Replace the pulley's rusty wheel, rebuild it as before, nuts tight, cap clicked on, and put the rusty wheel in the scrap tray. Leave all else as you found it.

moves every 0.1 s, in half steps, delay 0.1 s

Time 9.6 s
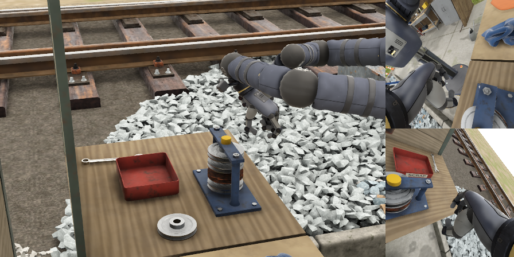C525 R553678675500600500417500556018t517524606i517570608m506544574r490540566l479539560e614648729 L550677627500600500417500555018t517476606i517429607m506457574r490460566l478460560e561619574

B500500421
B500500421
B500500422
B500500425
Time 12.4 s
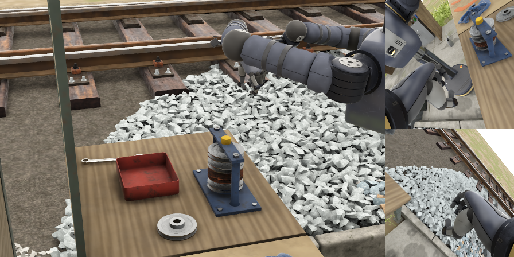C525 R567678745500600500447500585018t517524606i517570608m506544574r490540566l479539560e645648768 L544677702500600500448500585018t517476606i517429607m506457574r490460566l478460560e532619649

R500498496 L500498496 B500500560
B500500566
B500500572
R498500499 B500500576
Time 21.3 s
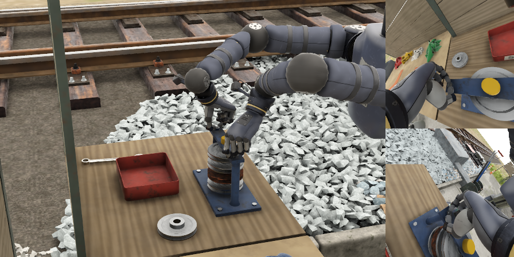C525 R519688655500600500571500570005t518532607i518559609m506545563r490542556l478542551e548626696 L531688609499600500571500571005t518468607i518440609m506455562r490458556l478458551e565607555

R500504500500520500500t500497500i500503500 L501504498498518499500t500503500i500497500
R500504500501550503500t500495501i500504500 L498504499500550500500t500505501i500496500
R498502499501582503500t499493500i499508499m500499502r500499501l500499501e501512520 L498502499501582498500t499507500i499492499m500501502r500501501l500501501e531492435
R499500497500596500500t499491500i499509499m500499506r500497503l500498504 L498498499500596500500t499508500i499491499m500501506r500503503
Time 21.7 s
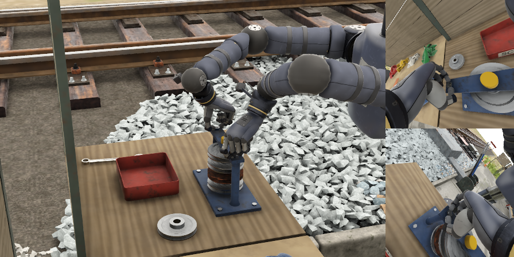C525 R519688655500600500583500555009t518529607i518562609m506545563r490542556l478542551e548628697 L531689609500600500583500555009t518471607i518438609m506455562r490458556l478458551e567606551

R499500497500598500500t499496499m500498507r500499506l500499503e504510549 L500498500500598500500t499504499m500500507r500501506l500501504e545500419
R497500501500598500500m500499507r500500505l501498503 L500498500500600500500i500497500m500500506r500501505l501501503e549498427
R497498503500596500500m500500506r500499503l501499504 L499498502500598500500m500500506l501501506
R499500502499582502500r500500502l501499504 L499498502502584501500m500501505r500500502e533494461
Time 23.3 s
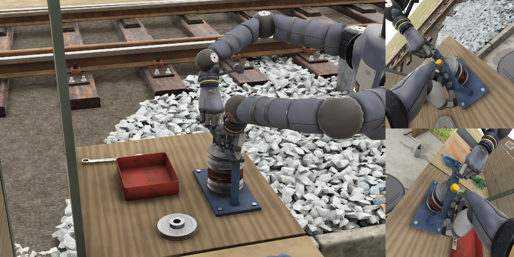C525 R518689655500600501504501400020t517523606i517571608m506544574r490540565l479539560e562626739 L530688610500600499505499400019t517477606i517429608m506457574r490460566l478461560e578622528

R500500500497570501500e516428504 L502500501502572501500
R503500499498560499500 L502502501500560500500
R502498501500554500500e505450487 L500502500500554500500
R502500501500554500500e503484497 L500500500500556500500
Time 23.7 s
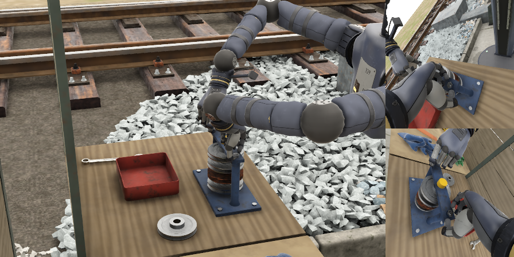C525 R518689656500600500453500412020t517523606i517571608m506544574r490540565l479539560e566612741 L530688610500600500453501412019t517477606i517429608m506457574r490460566l478461560e571627536

R500500500500560500500e498522506 L502500501497560501500e471500551
R499500502500566500500e492552510 L501500503497562501500
R497498503500572500500e486564503 L501500503500568500500
R497498503500584500500 L502502501500582500500
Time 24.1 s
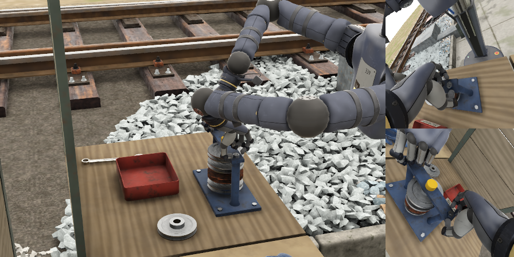C525 R518689656500600501420501440020t517523606i517571608m506544574r490540565l479539560e565615742 L530688610500600500419500441019t517477606i517429608m506457574r490460566l478461560e565628547

R500500500499594502500 L503502499499594502500e476496570
R503500497501598503500 L503500497500598500500
R503498497502588501500 L503498497500586500500e485490552
R501498498502550501500 L502500501500548500500
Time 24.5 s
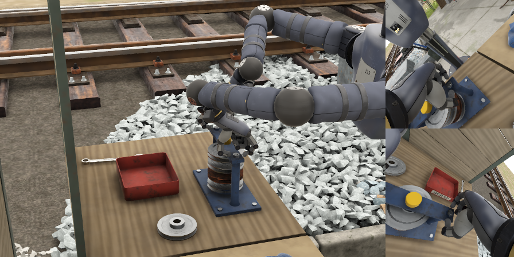C525 R518689656500600500401500512020t517523606i517571608m506544574r490540565l479539560e557621729 L531688610501600501401500513019t517477606i517429608m506457574r490460566l478461560e559627563

hold
R501502503501502498500
L500498500499500502500
hold
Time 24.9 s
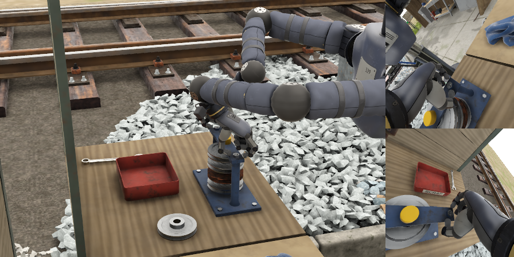C525 R518689656500600500403500526020t517523606i517571608m506544574r490540565l479539560e556621727 L531689610501600500403500525019t517477606i517429608m506457574r490460566l478461560e559627564

hold
Rt500505500i500495500 Lt500495500i500505500
hold
Ri501495500 L499500502500502500500i500505500
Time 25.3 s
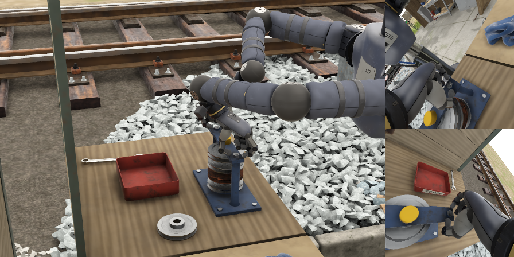C525 R518689656500600500403500526016t517525607i517568608m506544574r490540565l479539560e556621727 L531688610500600500403500526016t517475606i517431608m506457574r490460566l478461560e559627564

Rt500502500i501495500 Li501505500
Ri501495500 L500500500i501505500
Rt500502500i500495500 Lt501498500i501505500
Rt500503500i500495500 Lt500497500i500505500
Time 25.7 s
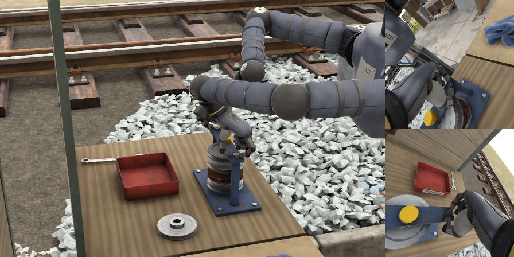C525 R518689656500600500403500526009t517528607i518562608m506544574r490540565l479539560e556621727 L531688610500600500404500527009t517471606i518438608m506457574r490460566l478461560e559627564

Rt500504500i500495500 L500500500500498500500t500496500i500505500
R500500500500490500500t500504500i500500499 L500500500500488500500t500496500i500501499
R500500500500476500500t500502500i500498499 L500500500500474500500t501500500i500501499
R500500500500446500500t500503498i501494497l500500499 L500500500500446500500t501497498i501506497m500500499r500499499l500500499
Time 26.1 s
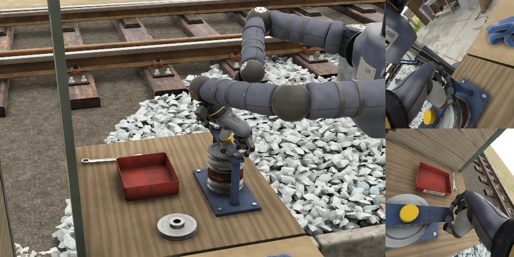C525 R518688656500600500402500518006t517532607i518561608m506544574r490540566l479539560e557621729 L531688610500600500401500517005t517469607i518440608m506457574r490460566l478461560e559627563

R498500499500416500500t501507496i502489495m500500497r500500497l501500497e537498564 L497500501500418500500t501493496i502510495m500500497r500500497l501500497e513506451
R498500499500406500500t501511494i502487493 L497500501500406500500t501489495i502512494
R501500498498406499500m500500497r500500497l501501497e536494551 L496500499500406500500m500500497r500500497l501499497e525500432
R501500498498416499500t501512494i503487493m500500497r500500497l501501497e526484532 L497500497501416498500t500489495i502513493m500500497r500500497l501499497
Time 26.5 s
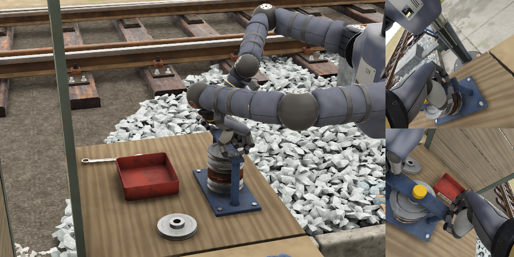C525 R518689656500600501408501461005t517532607i518560608m506544571r490540563l479539557e562621739 L531688611500600500408499461005t518468606i518440608m506457571r490460563l479461557e562629554

R501502498498428499500m500500497 L499500497501428498500m500500497
R501502498500434500500m500500497r500500497l500500498 L499502497500434500500m500500497r500500497l500500498
R501500498500434500500m500500497r500500497l500500498e503500503 L499502497502434501500m500500497r500499497l500500498e531492445
R501500496498436499500e499528504 L499502497502436501500
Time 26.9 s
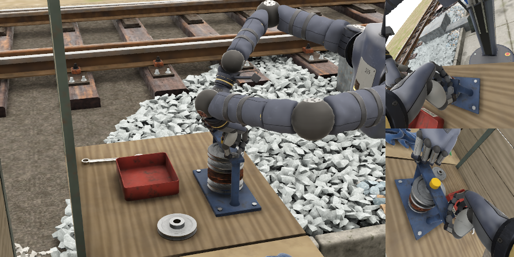C525 R517688656500600501441501419004t516533606i522559608m506544567r490540560l479540554e566618744 L530688610500600500442500419004t518468606i518440608m506456568r490460560l479460554e568628541

R501500496498436499500m500500497r500501498l500501498e493566501 L499502497500436500500m500500497r500499498l500499498
R501502498500426500500e485582490 L499502497498426499500
R503502499500414500500 L499502497499414502500
R503502497500414500500t503511494m500501498r499501499l500501499 L499502497500416500500m500499498r500499499l500499499
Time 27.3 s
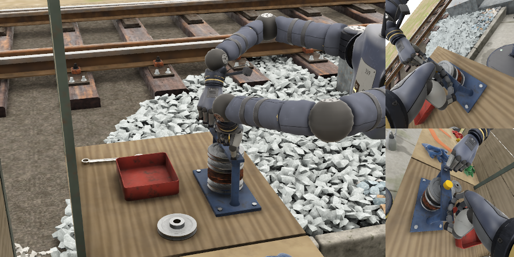C525 R517688656500600500491500400004t516533606i522559609m506544564r491541557l479541552e564630743 L530688610500600499492499400004t518468606i518440608m506456564r490459557l478459552e575624531

R503502497500420500500 L499502497500424500500e527440481
R503502499500428500500 L499502497500430500500e515416506
R503502499500438500500t504511494r500502499 L501502498500438500500r499499499
R503502499502446501500 L501502498500448500500e503430529
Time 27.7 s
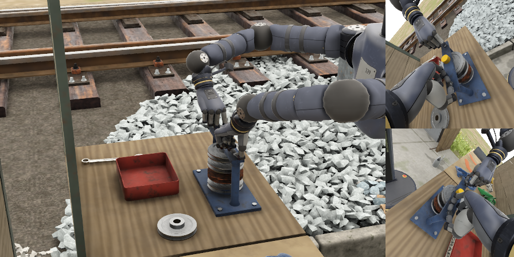C525 R518688655500600499546499411004t516533607i522559609m506545563r490541557l478541551e558635733 L530688610500600500547500412005t518468606i518440608m506455563r490458557l478458551e581611527

R503502499502452501500 L501502498498452499500e500468515
R503502499502452501500 L503504499498452499500e500508496
R504502500502442501500e480494447 L503504499501442498500e496546483
R504502500502428501500 L501504498501428498500
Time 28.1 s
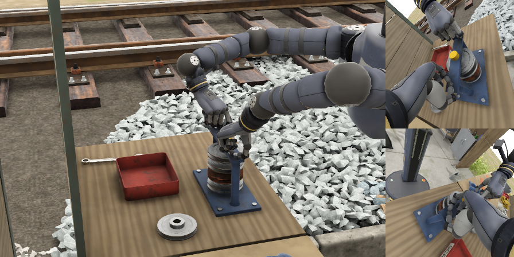C525 R518688655500600499576499435004t517533607i522559609m506545563r490543556l478541551e554636723 L530688609500600500576500435005t518468606i518440608m506455563r489458556l478458551e581603530

R504502501502418501500e480488427 L501504498500416500500
R504502501502408501500 L501504498497408501500
R504504501504402501500t505511494i499487492e486472423 L501504498498402499500
R503504503504402501500 L502504501498400499500
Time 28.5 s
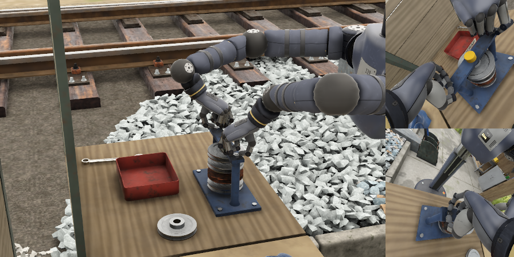C525 R518688655500600499600500494004t517532607i523559609m506545563r490543556l478541551e549634708 L530688609500600500600500493005t518468606i518440608m506455563r489458556l478458551e577610532

R502502505504402501500e495476453 L502504501498400499500e449506583
R500504506502402501500i494486491e500470468 L502504501499400497500
R499504508502416501500 L502504501499414497500
R498502506502454501500 L500504500498452499500
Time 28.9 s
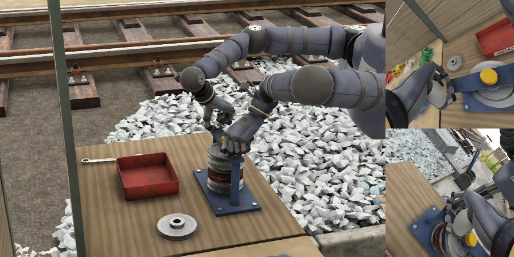C525 R519688655500600499579500562005t520532607i523559609m506545563r490543556l478541551e548628697 L531688609499600501579500561005t518468606i518440608m506455563r489458556l478458551e567611548

Rt503512493i500487493
R497504501 L500504500499498497500
hold
hold
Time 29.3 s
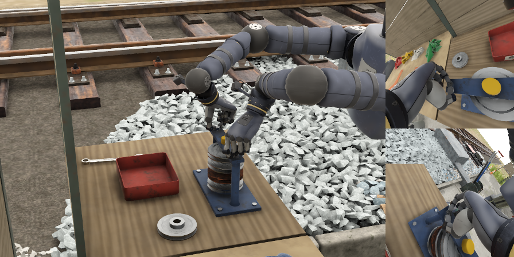C525 R519688655500600500570500571005t520532607i520559609m506545563r490543556l478541551e548627696 L531688609499600501571500571005t518468606i518440608m506455563r489458556l478458551e564612553

Rt501508496i500492496 L498504499499502497500t500494497i502509496
R497504503502504501500t500501499i500498499 L498504499499504497500t500499499i500502499
R497504503502510501500t500499500i500501500 L498504499499508497500t500501500i500499500
R497504501500520500500t500497500i500503500 L498504499499518497500t500503500i500497500
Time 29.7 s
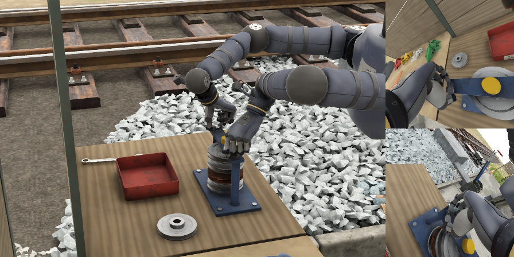C525 R519688655501600500572500570005t520532607i520559609m506545563r490543556l478541551e548627696 L531688609499600500572500569005t518468606i518440609m506455563r489458556l478458551e564612553

R497502501499550502500t500495501i500504500e500506511 L498502499499548497500t500505501i500496500
R497500501501582503500t500494500i500508500m500500502r500499501l500499501 L498502499500580500500t499506501i499493500m500500502r500501501l500501501e532488437
R498500499502598501500t498491500i498510499m500499506r500499502l501498503 L499500497500596500500t499509500i499492499m500501506r501503503l500500503
R499500497500600500500t498496499i498507499r500498506l500498505e504512549 L500498500500600500500t499505499r500502506l501502505e548498418
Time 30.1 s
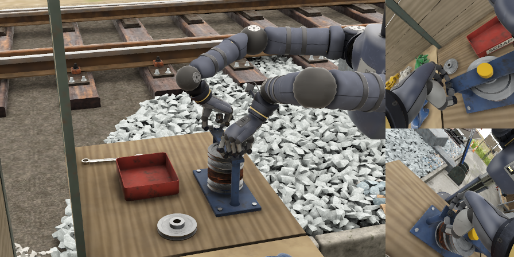C525 R519689655500600500598500522017t520524607i519568609m506544565r490542557l478540552e549630700 L530689609500600500597500523016t517475607i517433608m506456565r490459557l478459552e571611541

R498500499499598502500t498499499i498503499m500500506r500499504 L499500502500600500500t500502499m500500506r500501505l500501503
R497498501499596502500m500500506r500497504 L499498502500598500500t500499500m500500506l501502504e546498439
R497500503498584499500t499501500i499500500m500500505r500498503l501500502 L499498502502584501500r500500502e537486461
R497500501498570499500r500499503 L499498502503572499500m500500503r500500502l501501503e523472486
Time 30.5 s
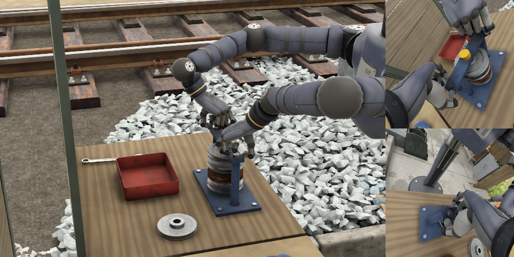C525 R518689655500600501592500460019t518523606i517571608m506544572r490539562l478539556e550631711 L530689609500600499592499460019t517477606i517430608m506456572r490460562l478461557e578611530

R500500500500564500500l501500502 L498500499501564498500r500500502
R500498500500558500500m500500501l500500502e520492558 L497498501502558501500r500500502l500500502
R499500502499554502500r500501501 L497498501502554501500r500500502e502518490
R499500502499552502500r500501501 L497498501500552500500e500556478
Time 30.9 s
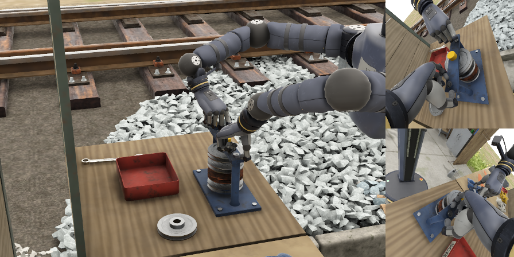C525 R518688655500600500563500423019t517523607i517571608m506544574r490539564l479539558e554631724 L530688610500600500564500423019t517477607i517430608m506456574r490460565l479461559e581606528

R499500502500554500500r500501501l500500501 L500502500500556500500e500582474
R498500499500564500500 L500502500502566501500e493600484
R499500502500572500500r500500501 L502500501502574501500e483598504
R499498502500578500500e533466548 L502500501500580500500
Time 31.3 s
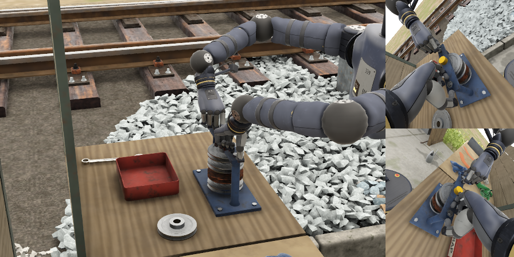C525 R518689655500600501522501403019t517523607i517571608m506544574r490540566l478539560e559628735 L530689610500600500523500403019t517477607i517430608m506456574r490460566l478461560e581622524

R499498502499582502500 L503500503500582500500
R501500503497578501500e521436517 L502500505500580500500
R501500503498568499500 L501502503500570500500
R500498500500560500500 L500500500501560503500
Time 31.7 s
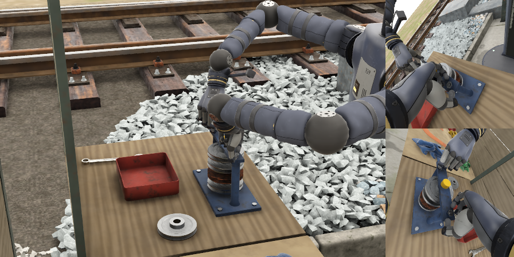C525 R517689656500600500460500409019t517523607i517571608m506544574r490540566l478539560e565615742 L530688610501600500459500409019t517477607i517430608m506456574r490460566l478461560e572633535

R501500498500556500500e504456489 L501500498499556502500
R503500499500558500500e501496498 L503500499500556500500
R501500503500562500500e495536507 L501500503500560500500
R499500504500566500500e491554507 L501500503500564500500e473490556
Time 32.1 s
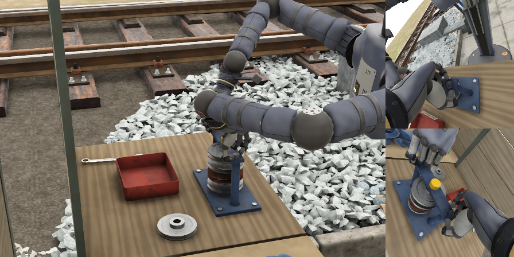C525 R518689656500600501429501430019t517523607i517571608m506544574r490540566l478539560e566610741 L530689610500600501428501430019t517477607i517430608m506456574r490460566l478461560e567634541

R497498503500576500500e481558493 L501500503497574501500
R499500502500590500500 L502500501499588502500
R500500500499598502500 L503500499500596500500e476482570
R501498496501598503500e457498425 L503500497500598500500e481468563
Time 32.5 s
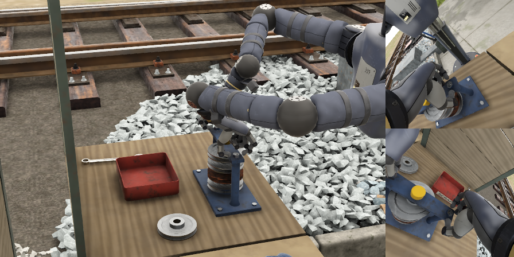C525 R518689656500600499400500493019t517523607i517571608m506544574r490540566l478539560e560621736 L531689610500600500400500493019t517477607i517430608m506456574r490460566l478461560e560631559

R503498499502574501500 L501498498500572500500
R503498499502534501500 L502500501498532499500
hold
hold
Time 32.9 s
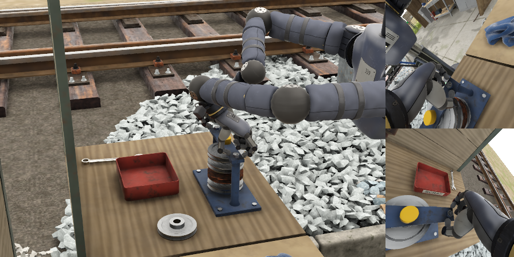C525 R518688656499600500403499526019t517523607i517571608m506544574r490540566l478539560e556621727 L531688610501600500403501526019t517477607i517430608m506456574r490460566l478461560e559629564

Rt500501500i500499500 L500500500500500500500t500499500i500501500
Rt500505500i500495500 Lt500495500i500505500
R500500500
Ri501495500 Li500505500
Ri501495500 Lt500498500i500505500
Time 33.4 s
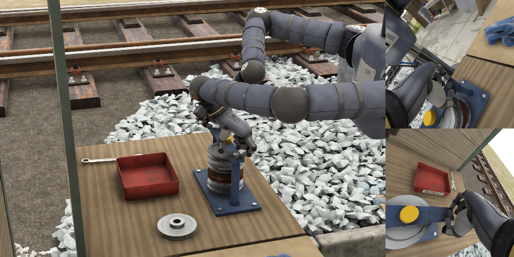C525 R518688656499600500403499526013t517527607i517567608m506544574r490540566l478539560e556621727 L531688610501600500403501526013t517473607i517434608m506456574r490460566l478461560e559629564

Rt500501500i501495500 Li501505500
Rt500502500i500495500 Lt501498500i501505500
Rt500503500i500495500 Lt501497500i501505500
Rt500504500i500495500 Lt500496500i500502500
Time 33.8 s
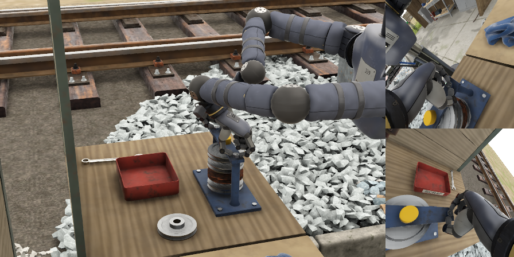C525 R518688656499600500403499526009t517529607i518562608m506544574r490540566l478539560e556621727 L531688610501600500403501526008t517471607i518439608m506456574r490460566l478461560e559629564

R500500500500490500500t500504500i500500499 L500500500500490500500t500496500i500499500
R500502500501476498500t501501498i501497498 L500500500500476500500t500499499i500503499
R500502500501446498500t501505496i502493496m500500497r500500498l501500498 L500502500500446500500t501495497i501508496m500500498r500499498l501499498
R498500499498416499500t501509494i502488494r500500497e537496564 L498502499499418502500t501491495i502512494m500500497r500500497e516502450
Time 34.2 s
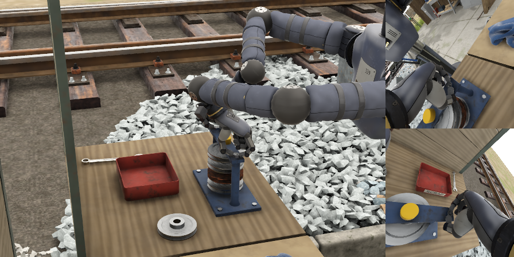C525 R518689656500600500402500518006t518532607i518561608m506544574r490540566l478539560e557621729 L531688610501600500402501517006t517469607i518439608m506456574r490460566l478461560e559629563

R501500498498406499500t501511495m500500497l501500497 L498500499499406502500t501489495m500500497r500500497l501500497
R501500498500406500500i502487494m500500497r500500497e536494551 L496500499502406501500t501489495i503513494m500500497r500500497l501500497e525502426
R501500498500416500500m500500497r500500497l501500497e526484532 L497500497503416499500m500500497r500500497
R501500498498428499500m500500497r500500497 L497500497500426500500i502513493m500500497r500500497l500500498
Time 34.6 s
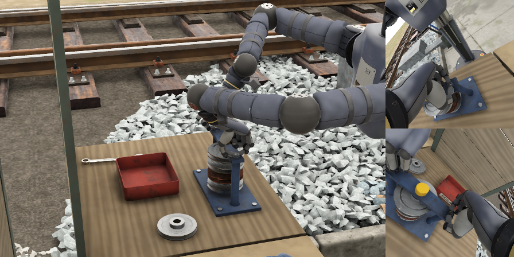C525 R518689656501600501412501453005t518532606i518560608m506544571r490540563l479539557e564620742 L531688611500600500411500454005t518468606i519440608m506456570r490460562l479461557e563630550

R501502498498434499500m500500497r500500497l500500498 L499500497500432500500m500500497r500500497l500500498
R501500498498436499500m500500497r500500497l500500498e502506505 L499500497500434500500e531492444
R501500498500436500500e497538503 L499500497500436500500m500500497r500499497l500499498
R501502496499436502500t500511494m500500497r500501498l500501498e492570499 L500500496500436500500
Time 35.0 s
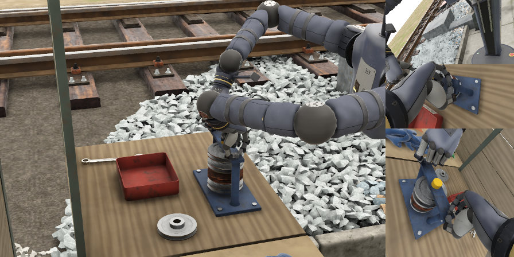C525 R517688656501600500446500416005t518532607i518560608m506544567r491540559l479539554e566619744 L530688610501600500447500415004t518468607i521441609m506456567r490460559l479460554e569629538

R501502498500426500500 L500500496499426502500
R501502498500414500500e475576466 L500502496499414502500m500499498r500499499l500499498e542464450
R501502496500414500500m500501498r499501499l500501499 L500502496502416501500
R501502498500426500500 L501500498502428501500e525448482
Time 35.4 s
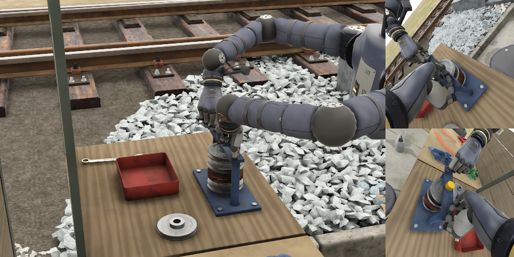C525 R518688655500600500507500400005t518532607i518560609m506544564r491541557l479540552e562636739 L530688610500600500508500400004t518468607i521440609m506456564r490459557l478459552e579622526

R501502498500434500500 L501502498500436500500t501489494r499499499e516432498
R503502499500438500500i503487492r500502499l500501499 L501502498498440499500
R503502499502442501500 L501502498500444500500e505442515
R503502499503446499500 L503502499500446500500e502482505
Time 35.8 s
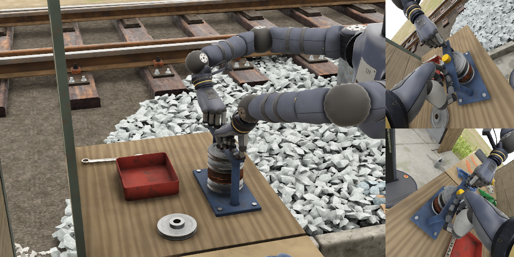C525 R518688655500600499549499413005t518532607i519559609m506545562r490542557l478541551e557638731 L530688609500600500549500413005t519468606i521441608m506455563r490458556l478459551e581611526

R503502499503446499500 L503502499499446497500e501516492
R503502499502438501500e479484444 L503502499499438497500
R503502499502430501500 L503502499500430500500
R504502501502424501500 L503502499500424500500
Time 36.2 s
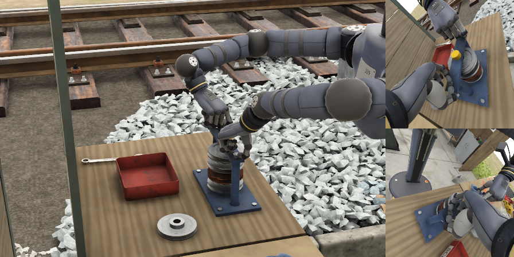C525 R518688655500600499581499441005t517532607i522559608m506545562r490543556l478542551e552637719 L530688609501600500581499441005t519468606i521441608m506455563r490458556l478459551e581611527

R504502501502414501500e482488426 L503502499498412499500
R504502501502404501500e485462425 L502502501498404499500t502490495r500499500
R504502501502402501500t502511494i499488493e492454434 L502502501498402499500
R504502501502402501500 L502502501498400499500
